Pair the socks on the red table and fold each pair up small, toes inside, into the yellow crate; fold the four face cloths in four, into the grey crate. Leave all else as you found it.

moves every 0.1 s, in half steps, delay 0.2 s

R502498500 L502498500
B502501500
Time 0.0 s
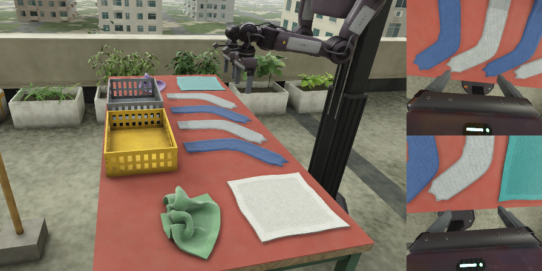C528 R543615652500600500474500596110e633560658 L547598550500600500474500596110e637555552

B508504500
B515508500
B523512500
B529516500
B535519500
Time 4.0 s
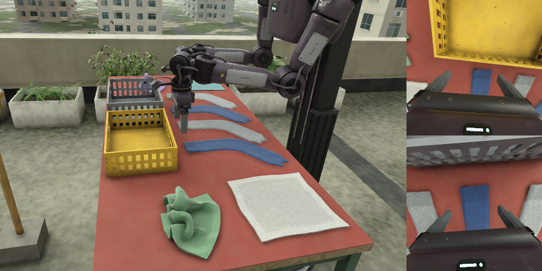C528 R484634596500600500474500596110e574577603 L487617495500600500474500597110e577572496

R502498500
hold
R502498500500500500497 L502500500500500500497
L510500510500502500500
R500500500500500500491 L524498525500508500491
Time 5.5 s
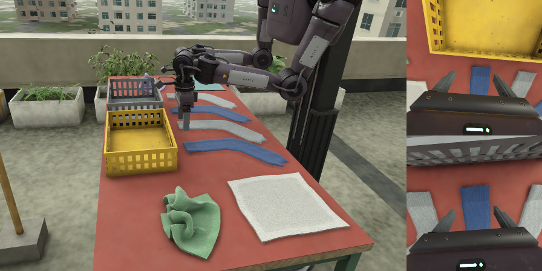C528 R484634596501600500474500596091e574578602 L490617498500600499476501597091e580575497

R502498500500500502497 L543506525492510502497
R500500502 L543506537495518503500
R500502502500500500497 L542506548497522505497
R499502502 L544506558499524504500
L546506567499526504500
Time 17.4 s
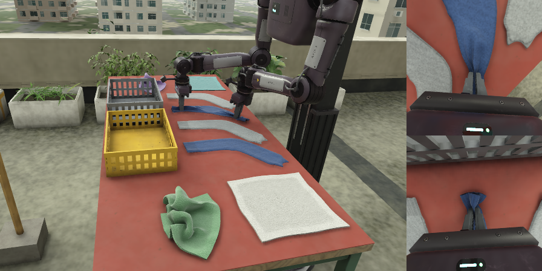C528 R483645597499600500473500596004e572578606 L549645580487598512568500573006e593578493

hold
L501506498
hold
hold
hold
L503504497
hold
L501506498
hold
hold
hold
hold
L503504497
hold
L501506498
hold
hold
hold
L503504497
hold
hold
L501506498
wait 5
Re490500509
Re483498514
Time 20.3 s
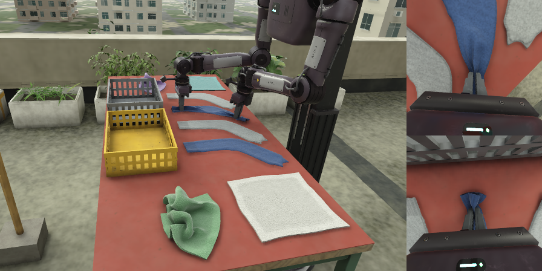C528 R483645597499600500473500596004e572578606 L549645580487598512568500573006e593578493

Re482498512
Re482498512
Re479498515
Re477496518
Re476494520
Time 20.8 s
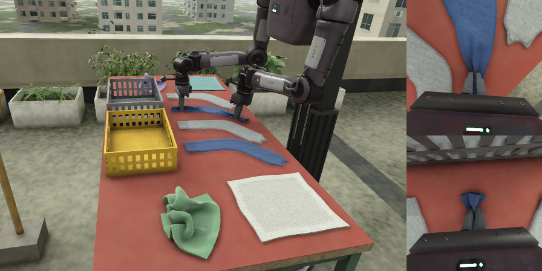C528 R483645597499600500473500596004e568578609 L549645580487598512568500573006e593578493

Re474494522
Re473492527
Re472490531
R504502499e469488534
Re468486538
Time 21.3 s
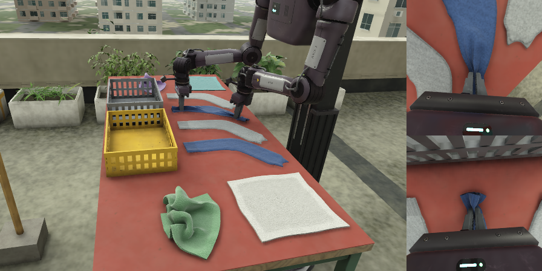C528 R483645597499600500473500596004e563577615 L549645580487598512568500573006e593578493

Re469482542
Re467480545
Re467476545
Re467474545
Re465472543
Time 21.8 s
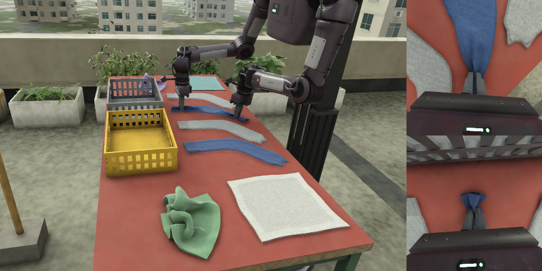C528 R483645597499600500473499596004e555573625 L549645580487599511568500573006e593578493

Re464470541
Re466466539
Re465464535
Re464464531
Re465464527
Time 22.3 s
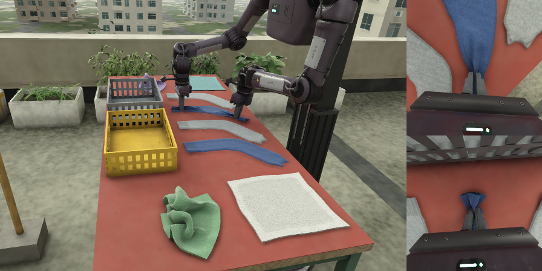C528 R483645597499600500473500596004e546565637 L549645580487599511568500573006e593578493

Re464462523
Re466462520 L503504497
R506492501e473468516 L501494498
R508478500500500498500e485478514 L500480498
R508458498 L498460500
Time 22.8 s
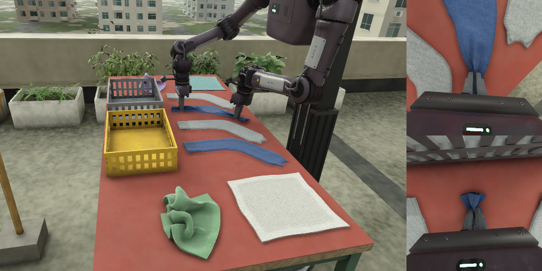C528 R483645597499600500473500596004e537555645 L549645580487599511568500573006e593578493

R507442494e488480511 L500444498
R504436491e478468511 L503436493
R507438484e471462509 L505438485500498500500
R507440478e468462503 L505442476
R507444470500502498500e467466497 L507446470
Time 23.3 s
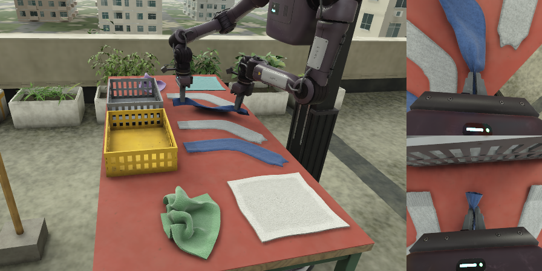C528 R484632596500600500473500596004e533548649 L548632580487598512568500573006e596578493

R511456458e464474488 L513458458
R515468449e462478478 L515468449
R518476443e462482470 L518478443
R517482439e463484465 L519486440
R515492449e470488468 L515494449
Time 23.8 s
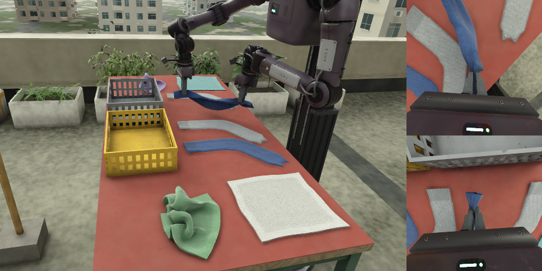C528 R486620585501600500474501597004e524539647 L551619569487598512567500574006e606578489

R512496462e475488473 L512498462
R508498480e486492485 L508500480
hold
L502500500
hold
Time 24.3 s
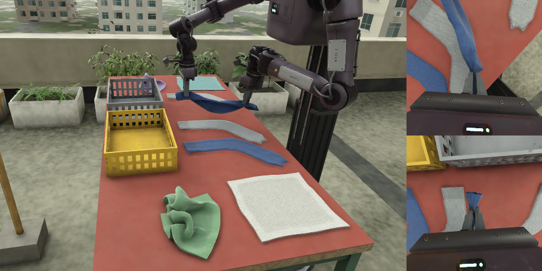C528 R489618575501600500474500597004e516536641 L553618558487598512567500574006e614576482

hold
hold
hold
hold
hold
B500501500
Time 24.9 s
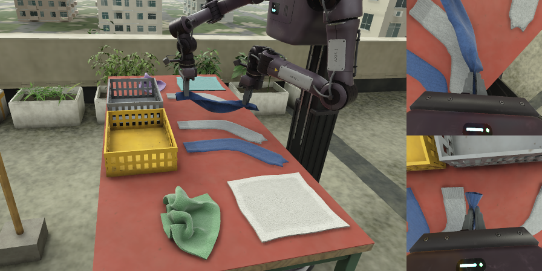C528 R489618575501600500474501597004e517536641 L553618559487599511567500574006e614576482

B500509500
B500523500
B500537500
L505498487 B500548500
B500553500
B500551500
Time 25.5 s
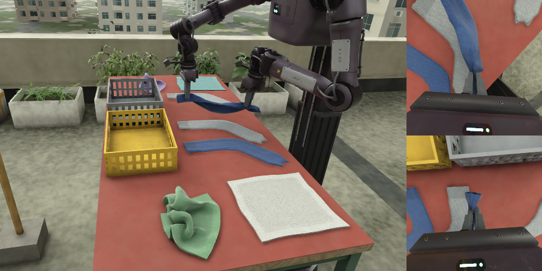C528 R491619568501600499474501597004e519536632 L555618551487599511567501574006e617576473

B500542500
R498502511500500500500 B500530500
B500514500
hold
hold
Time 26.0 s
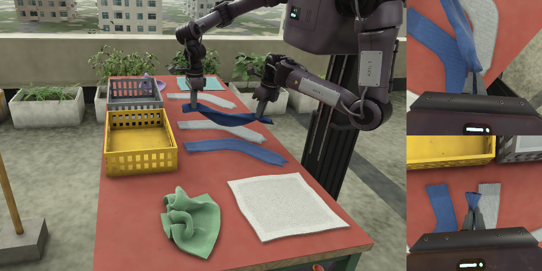C528 R498618541500600501474500597004e525536608 L563618524487598512567500574006e623576449

hold
hold
hold
R504496493
hold
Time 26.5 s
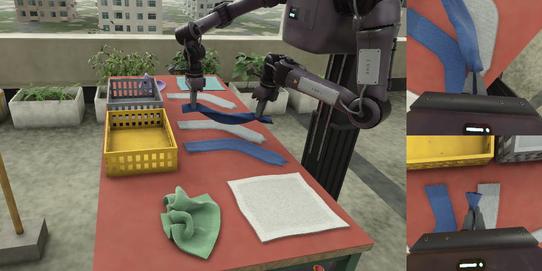C528 R498619543501600500474500597004e525536607 L562618526487599511567500574006e623576449

hold
hold
hold
hold
hold
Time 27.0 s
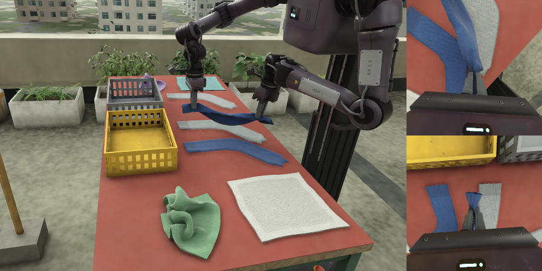C528 R498618542501600500474500597004e525536607 L562618525487599511567500574006e623576449

hold
hold
hold
R508498492 L511500493
R517500484e492496492 L522500487
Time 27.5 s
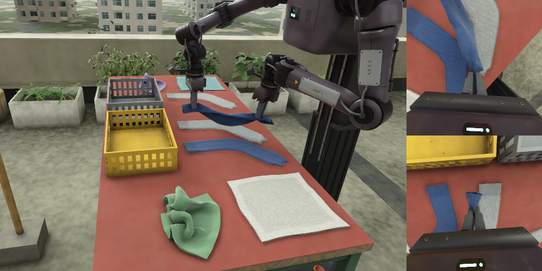C528 R498618541501600500474500597004e525536607 L562618525487599511567500574006e623576449

R527502475e487490487 L532500478
R532502468e486492483 L538504471
R533506466e484494477 L540508468
R531510464e482492473 L535512465
R522518462e480494468 L524516464
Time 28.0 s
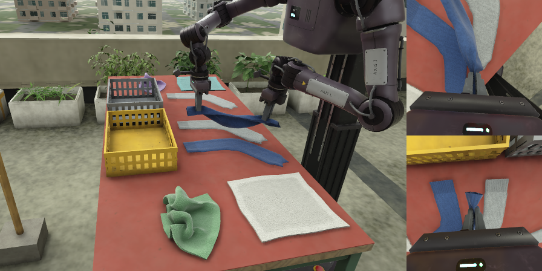C528 R503619536500600500474500597004e523534604 L569619520487599511567500574006e626574442

R514524462500498500500e481496461 L516524463
R508528463e483498461 L510530465
R506532464e489506461 L506534464
R502530465 L502532463
R497526462 L497528462
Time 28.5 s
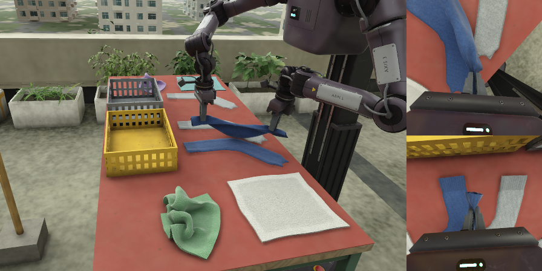C528 R508626525501600500473500596004e518533595 L574625510487599512567500574006e629569430

R493526463 L493526463
R490526463499500502500 L491526461
R490526463 L491528463
R492528465 L492530465
R493534469 L493534471
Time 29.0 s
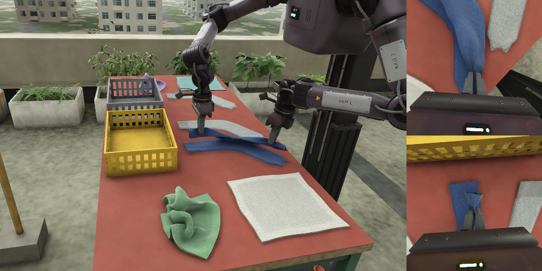C528 R505634515500600500473500596004e517537584 L572633499487599512567500574006e633564425

R497536478 L497536478
R500530490 L500532490
R500522502 L502524501
R501512506 L503514505
L501504504
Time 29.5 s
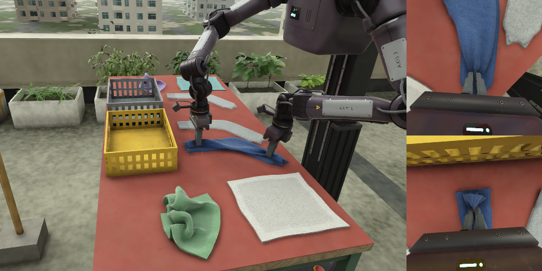C528 R504643509500600500473500596004e518542575 L570643493487599512567500574006e633563422

R502500501
hold
hold
hold
R500498502
L501500504
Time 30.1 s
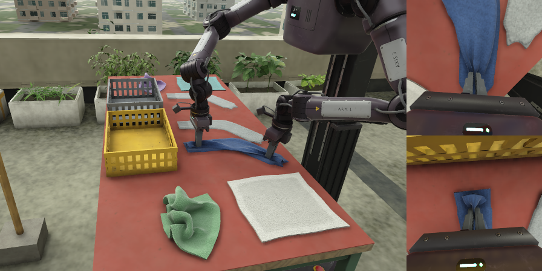C528 R504644509500600500473500596004e519542575 L570644493487599511567500574006e632563422

hold
R500500502
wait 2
R502498501502500500540 L502500501500502500540
R502498501502500500540 L502500501500502500540
R502500501500500500540 L502500501500500500540
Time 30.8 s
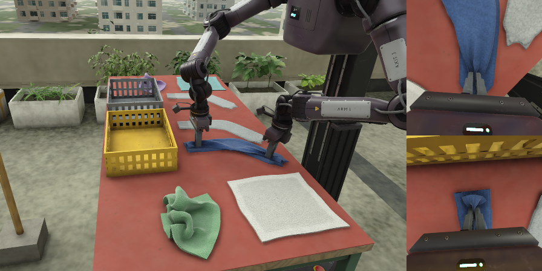C528 R504644509500600500473500596004e519542575 L570644494487599512568500574006e632563422

R502500501500500500540 L502500501500500500540
R502498501500500500540 L502500501500500500540
R500498502500500500527 L502500501500500500540
L502500500500500500529
hold
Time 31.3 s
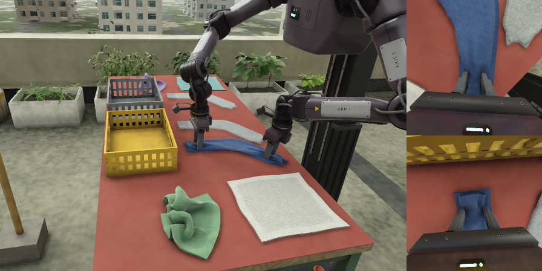C528 R504644509500600500473500596044e519543574 L570644494488599512568500573039e632563422

hold
L500498502
hold
hold
L502500501
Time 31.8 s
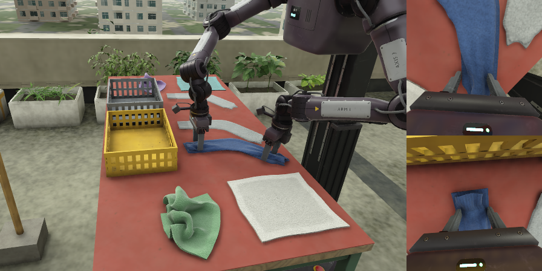C528 R504644509500600501473499596060e519542574 L570644494488599512568500573060e632563422

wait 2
R502486500 L502482501500500502500
R502472500498500500500 L502464501500498502500
R500464502 L502464500500492500500
R503462503 L502472501500484498500
R502472508 L502484501499476496500
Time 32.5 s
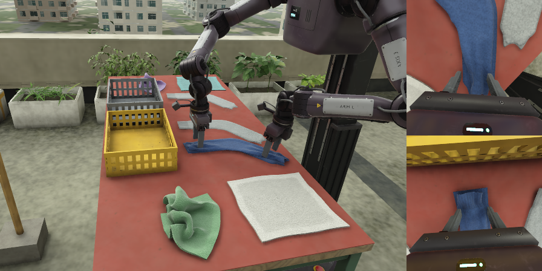C528 R504640509500600500473500596060e518541575 L570639493487598512567500574060e634563422

R499484513 L502494500499468496497
R496490517 L504498499501466496500
R497490523 L504498499501466496500
R497490530 L503498497499466496500
R495490534500500500497 L504498499500466498500
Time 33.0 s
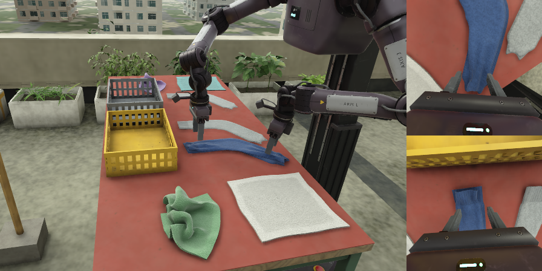C528 R503635512500600500473500596060e517539579 L570636493488599509545497589057e638563426

R494492538 L506498499501468496500
R493492543 L505498495501468496500
R495490548 L507498496499466496500
R493490551 L507498496499466496497
R492490555 L507498496499468496500
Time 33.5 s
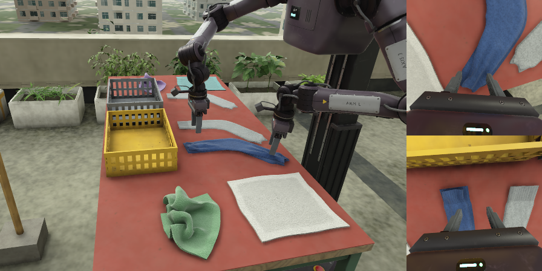C528 R501632523500600500473500596057e518537588 L571635492489599505514496599057e641563428

R491488558 L507498494499468496500
R489488560 L507498494501466496500
R490490562 L507498496501466498500
R491490566 L507498496500466498500
R489488568e517474547 L507498494499466496500
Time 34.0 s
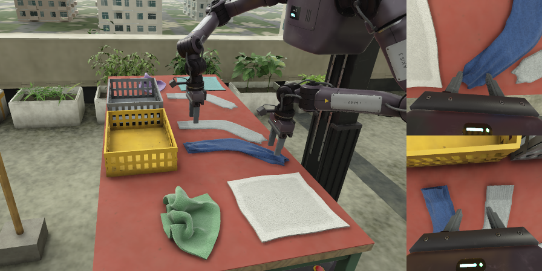C528 R499630537500600500473500596057e521533602 L573635491492600503485496599054e643563430

R488488571 L509498494501468496500
R488488573 L509498494501468496497
R488488573 L509498494499466496500
R488488574500500500497 L509498494499466496500
R488488574500500500497 L506500492501466496500
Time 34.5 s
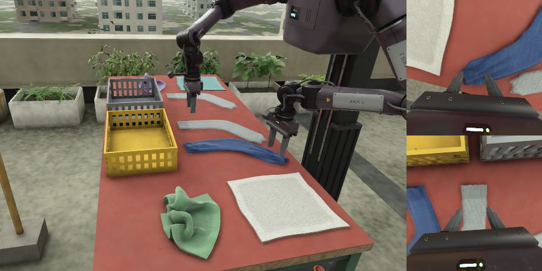C528 R495627558500600500473500596057e527527615 L575635489496600501451497587051e646563432

R488488573 L508500492501468496500
R491490560 L509500494500474498500
R493492543 L505498497500482498500
R496494519
L503500497500498500500
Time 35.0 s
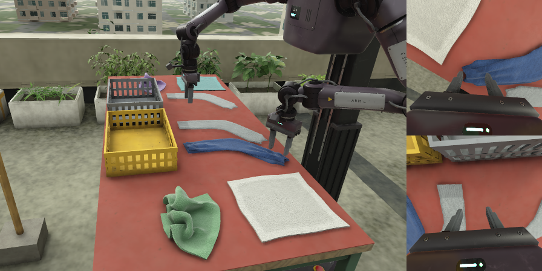C528 R492624577500600499473501596054e535521626 L576635488499600500428499569051e648563435

R502498500
hold
hold
hold
R503498497 L501500498
hold
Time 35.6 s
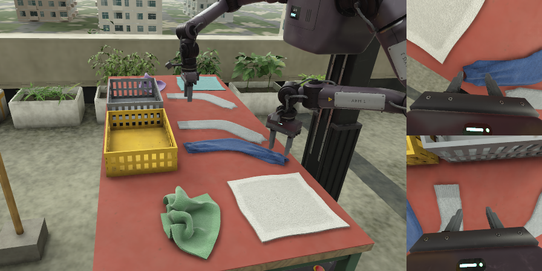C528 R491624579500600499473501596054e536520627 L576635487500600500426500568051e648563435

R503498497
hold
hold
L505502503500498500497
L506508509500496500493
L506514515500494500500
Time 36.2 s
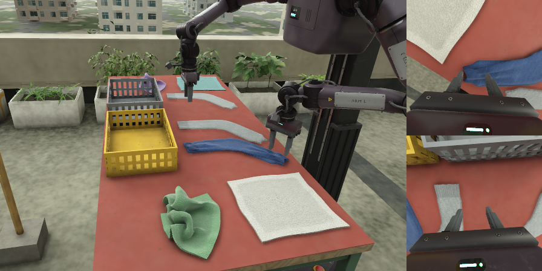C528 R491624578500600500473501596054e536521627 L576635487500600500426500568051e648563435

L506518519500492500493
L507524515502492500500
L504526507502494500500
L505522503
L504516499
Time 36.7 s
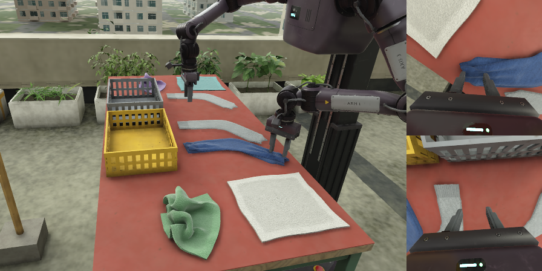C528 R491624578500600500473501596054e536521627 L577640491500600500422500563042e646565436

L502508500500500502500
hold
hold
hold
L502500500
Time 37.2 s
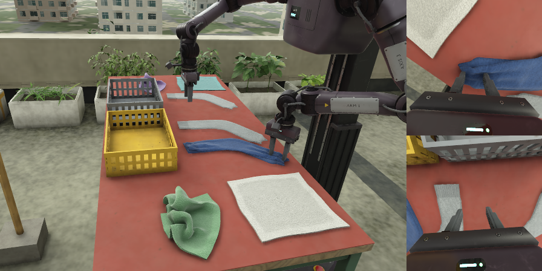C528 R491624578500600500473501596054e536521627 L578643492500600500422500562042e646565437

L502504500
L501506498
L501506498
L502506500
L502506500
L502506500
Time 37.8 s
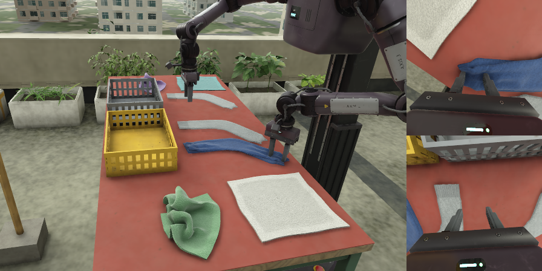C528 R491624578500600500473501596054e536521627 L578644492500600500422500562042e646565438

L504506499500500500490
L503506497
L503506497500500500490
hold
L503506497500500498503
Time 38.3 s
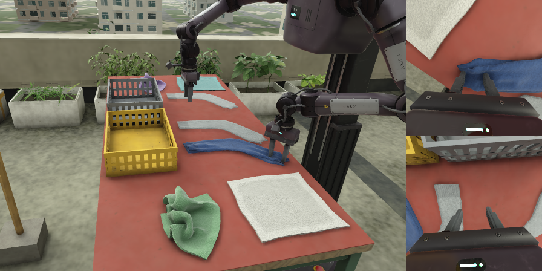C528 R491624578500600500473501596054e536521627 L577645492499600501422499562040e646565438

hold
hold
hold
L505508497498500500490
L504506499498500500490
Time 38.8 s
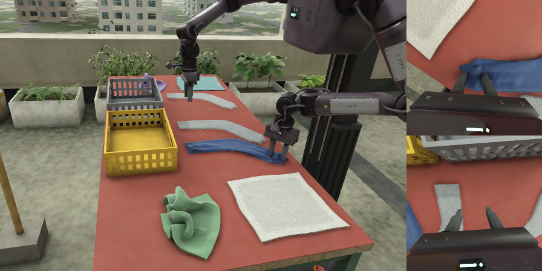C528 R491624578500600500473501596054e536521627 L577645492500600501422499562036e647565439

L502506500500500498490
L500506502
L499506502
L500506500500500500490
L500506500500500500490
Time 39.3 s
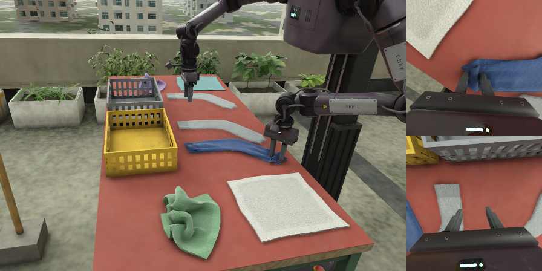C528 R491624578500600499473501596054e536521627 L577645492500600501422499562026e646566439

L500506500498500499492
L500506500
L500506500500498500497
L499506502500498500495
L499506502500500500500
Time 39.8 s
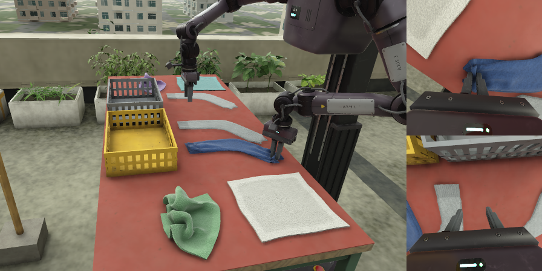C528 R491624578500600500473501596054e536521627 L576645493500600500422500562005e644567439

L499506502
L499506502
L497506503500500500490
hold
hold
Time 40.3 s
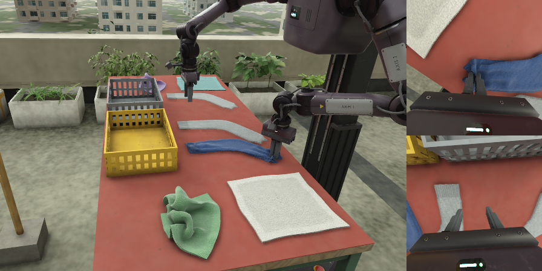C528 R491624578500600500473501596054e536521627 L575645494500600500422499562005e644567439

hold
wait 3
L501494498
L500480498500496500500
L494464501500494498500
L489454505500492498500
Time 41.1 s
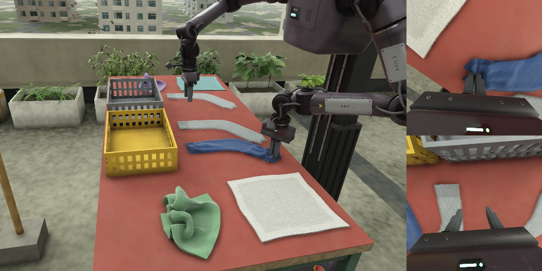C528 R491624578500600499473501596054e536521627 L574644494500600500421500562004e643567440

L481452506500490500500
L475454506500488500500
L467458510500486500500
L463462510500486500500
L461468511500484500500
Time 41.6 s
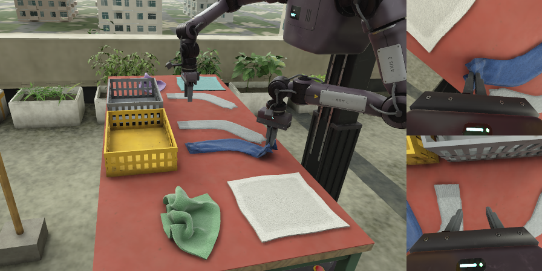C528 R491624578500600500473501596054e536521627 L570633495500600500417500555004e639569439

L460472511500482500500
L456478512500482500500
L456482512500484500500
L463486509500488502500
L475490506500490502500
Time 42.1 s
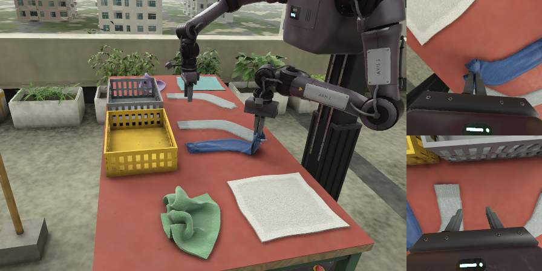C528 R491624578500600500473501596054e536521627 L557624499501600500408501540004e628574444

L488494503
hold
hold
hold
L502500500
hold
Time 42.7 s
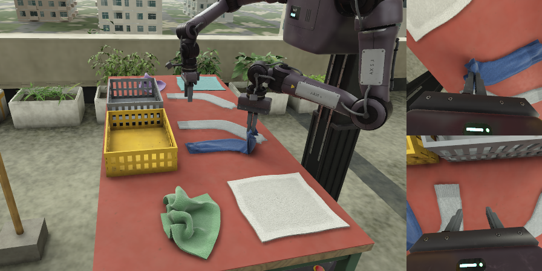C528 R491624578500600500473501596054e536520627 L552622501500600500406500535004e623576447

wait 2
R503498495 L503500495 B500499500
R504498491 L504500491 B500497500
R506498488 L506500488 B500494500
R507498486 L507498486 B500492500
R508500482 L508498482 B500490500
R507500478 L509500477 B500489500
